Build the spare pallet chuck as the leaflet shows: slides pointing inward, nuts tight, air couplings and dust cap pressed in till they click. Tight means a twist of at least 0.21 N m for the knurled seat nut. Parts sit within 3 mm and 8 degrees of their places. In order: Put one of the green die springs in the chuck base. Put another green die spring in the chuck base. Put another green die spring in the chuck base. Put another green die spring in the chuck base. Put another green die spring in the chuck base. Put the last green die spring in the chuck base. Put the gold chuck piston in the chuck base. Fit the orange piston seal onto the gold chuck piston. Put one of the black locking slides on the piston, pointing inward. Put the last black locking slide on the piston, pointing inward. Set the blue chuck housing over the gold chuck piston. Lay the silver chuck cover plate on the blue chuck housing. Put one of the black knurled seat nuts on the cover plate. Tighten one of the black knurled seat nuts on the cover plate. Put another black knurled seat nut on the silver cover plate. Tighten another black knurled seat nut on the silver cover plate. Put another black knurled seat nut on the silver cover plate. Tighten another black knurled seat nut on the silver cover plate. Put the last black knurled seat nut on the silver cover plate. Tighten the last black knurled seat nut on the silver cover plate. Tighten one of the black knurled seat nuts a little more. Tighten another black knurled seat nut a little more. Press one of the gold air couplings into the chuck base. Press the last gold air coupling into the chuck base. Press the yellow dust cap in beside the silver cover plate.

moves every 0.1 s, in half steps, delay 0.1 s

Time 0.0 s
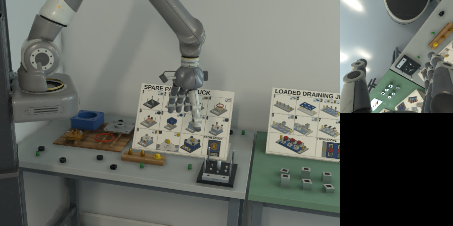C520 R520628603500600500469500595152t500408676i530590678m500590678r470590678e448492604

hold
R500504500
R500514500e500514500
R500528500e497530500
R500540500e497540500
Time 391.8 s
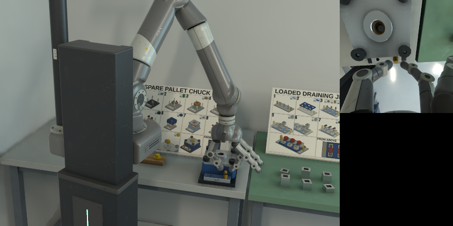C520 R559684625506600498595494470020t500478675i530625657m500521678r470625657e504534644

R431438528499494501500e410444449
R412448545500492503500e413444425
R408468565e430456429
R410486579499496501500e451474450
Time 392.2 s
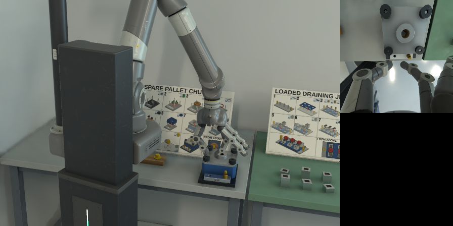C520 R544672632506600499596494474020t500478675i530625657m500521678r470625657e486522633

R411496587e457486480
R410502585e457496501
R406508581501498501500e457502512
R404510576
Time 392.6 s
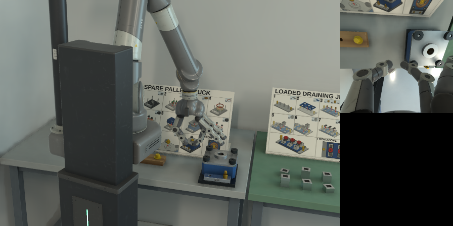C520 R527671649506600498597494475020t500478675i530625657m500521678r470625657e475519627

R401512569501498501500
R395516563
R391518553503498503500
R388520543503496503500
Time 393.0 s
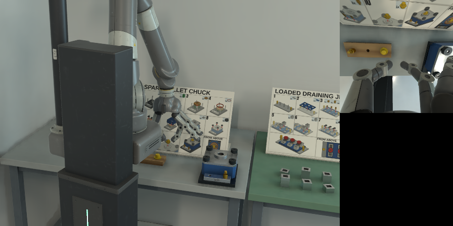C520 R502675666506600498597493477020t500478675i530625657m500521678r470625657e464520632

R384524533
R384528527
R399530519501498501500
R416530515
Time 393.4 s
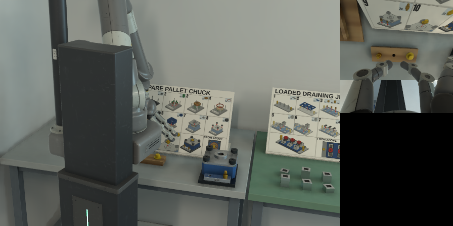C520 R477680674506600498597493479020t500478675i530625657m500521678r470625657e452523635

R443526509
R467518506
R486508502
hold
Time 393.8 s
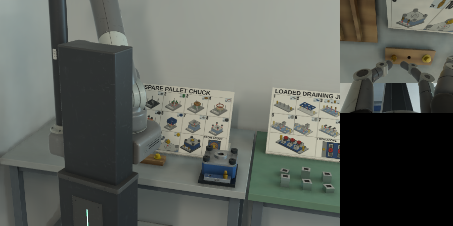C520 R466685675506600498598494479020t500478675i530625657m500521678r470625657e444526639

hold
hold
R500514500t500498501m500501500
R499530501500498503500
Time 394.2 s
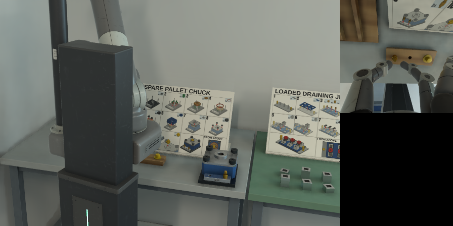C520 R466686675505600499598494479020t500478675i530625657m500521678r470625657e444526639

R499534501
R500528500
R500514497
R501504499
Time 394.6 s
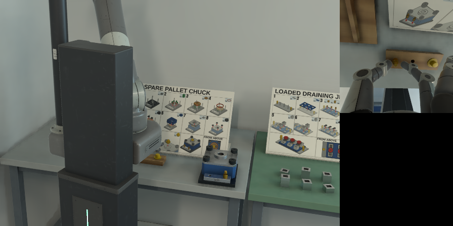C520 R466692675504600498598495480022t500476676i530625657m500522678r470625657e446530647

hold
hold
Rt500505500m500495500
Rt500506500m500494500
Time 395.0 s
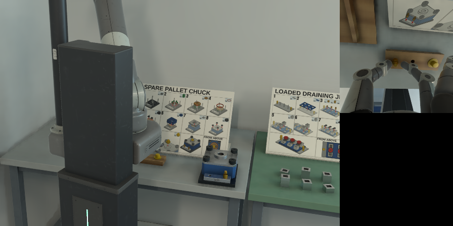C520 R466692675504600499598496480022t500476676i530625657m500522678r470625657e447530647

hold
Rt500506500m500494500
Rt500501500m500494500
R500500500m500494500
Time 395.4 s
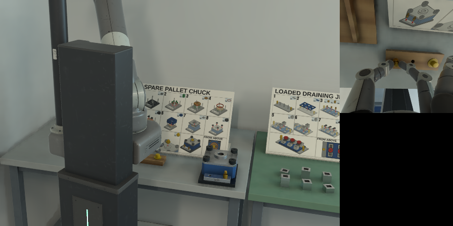C520 R466692675504600499598496480011t500481676i530625657m500516679r470625657e447530647

Rt500504498i500499501m500494497r500499501
Rt500509496i500496503m500490495r500494505
R500498500t500513495i500492507m500486493r500493506
R500492500i500492507m500487494r500493506
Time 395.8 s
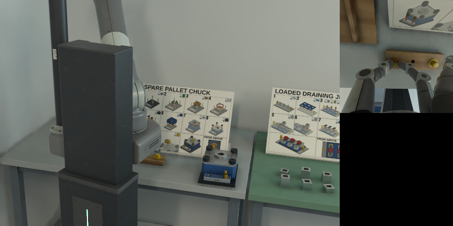C520 R466692675504600499598496480008t500482676i530622659m500513678r470622659e447530647

R500482500t500511496i500492506m500486494r500492506
R501470499i500492506r500492506
R507462499500502500500i500492506r500492506
R530462494i500492505r500492505
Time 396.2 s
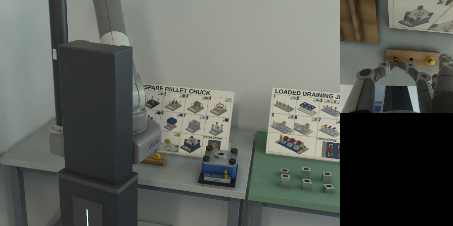C520 R466689675504600499598496480007t500483676i530613666m500513678r470614666e446528643

R557464491500504500500r500492505
R587466486500506500500i500497502
R606468479499506499500i500496502r500494503
R612470474499506499500
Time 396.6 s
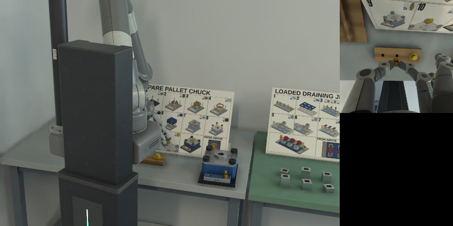C520 R481679673504600499597496476007t500483676i530606671m500513678r470605672e453523635

R612472468499506499500i500497501r500495502
R609472460499508499500i500497502r500495502
R607474451499508499500i500496502r500495502
R603476441500508497500
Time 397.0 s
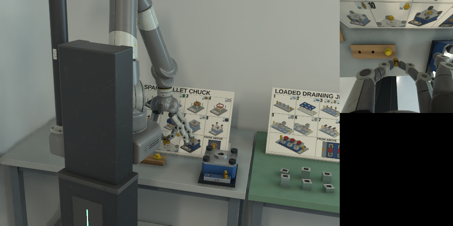C520 R504673664503600499596496471007t500483676i530602673m500513678r470598675e464520630

R599480434500508497500i500498501r500497501
R591482425499506499500i500498500
R586486419497506497500
R579494412497506497500
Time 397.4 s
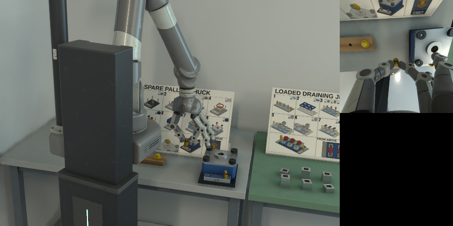C520 R525668649504600499594496466007t500483676i530597675m500513678r470594676e473517623

R571504408499506499500i500498501e531506507
R562526422499508499500e539518546
R555548442e553534576
R545564467497504497500e567546585
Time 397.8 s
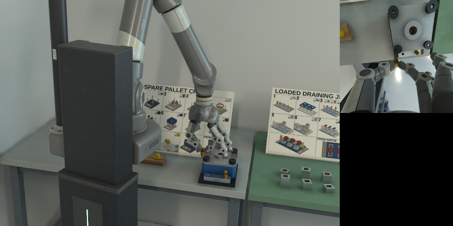C520 R539672631504600499592496462007t500483676i530595676m500513678r470594676e481519625

R535568485497504497500e573546566
R517556495e562532530
R504536499
R497514500501500499500
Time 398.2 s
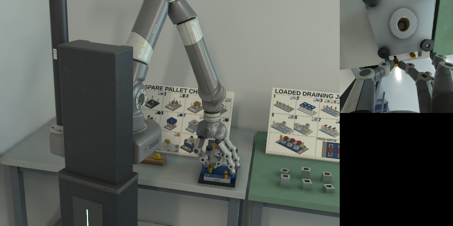C520 R546685627504600497591495460007t500483676i530595676m500513678r470594676e496528638

hold
R500500503
hold
R500502500
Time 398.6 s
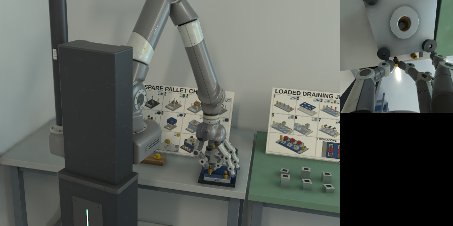C520 R545686627505600498591495460007t500483676i530595676m500513678r470594676e499528638

R499506501
R497512503499500499500
R500516503
R499514501
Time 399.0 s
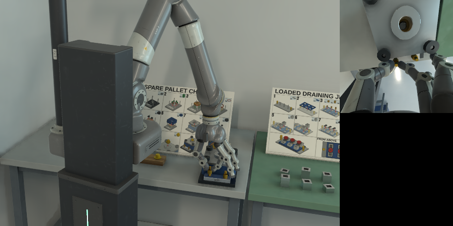C520 R545688628505600497591494460007t500483676i530595676m500513678r470594676e500529639

R500508500
hold
hold
hold
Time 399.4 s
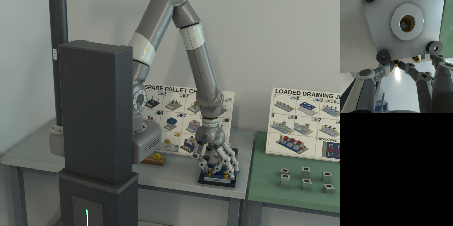C520 R545689628505600497591494460007t500483676i530595676m500513678r470594676e502530639

R500504500
R500510500
R500514500
R500520500
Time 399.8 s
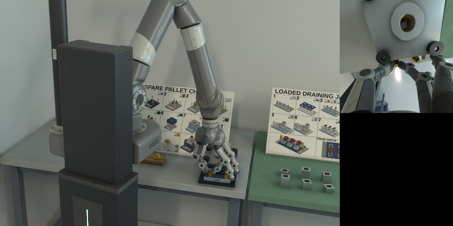C520 R545690628505600497591494460006t500484675i530595676m500513678r470594676e503531639

R503524500
R501526501
Rt500505499i500502499m500491497r500503499
Rt500504500i500507496m500492499r500508496
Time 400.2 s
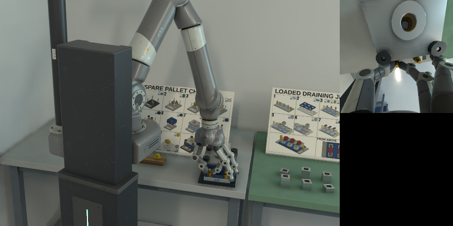C520 R545691628506600498591494460006t500485674i530595676m500514677r470594676e504531639

R503518500i500510495r500511495
R503510500i500511494m500491499r500511495
R503504500i500508496r500508496
R503496500i500506497r500505497
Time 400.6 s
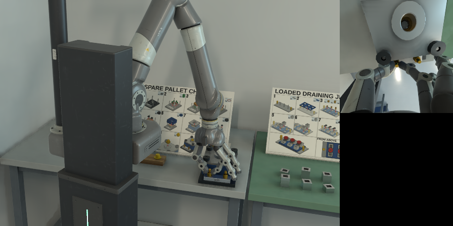C520 R545691628506600498591494460007t500484675i530605671m500515677r470606671e504531639

R503492500
R501490501
R501490501t500507497i500499500m500490496r500498501
Rt500508497i500498501m500489496r500496502
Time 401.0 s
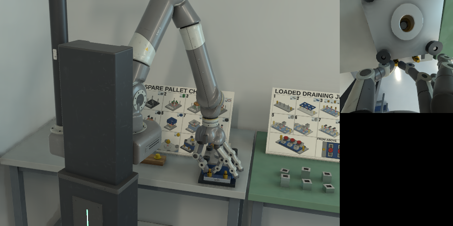C520 R545689628505600497591494460007t500484676i530610669m500513678r470609669e502530639

Rt500509496i500497502m500488495r500495503
Ri500494503m500488495r500494503
Rt500507497i500495503m500490496
Rt500502499i500500499m500497499r500501500
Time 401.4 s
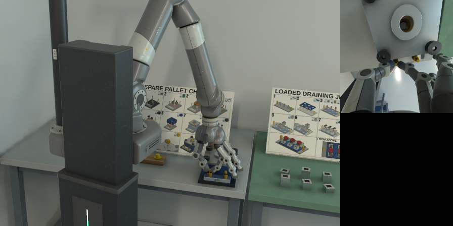C520 R545689628505600497591494460005t500484676i530607670m500512678r470605671e501530639

Rt500499500i500504497m500501500r500504498
Rt500498500m500502500
Rt500497500i500503499m500503500
Rt500495500m500504500
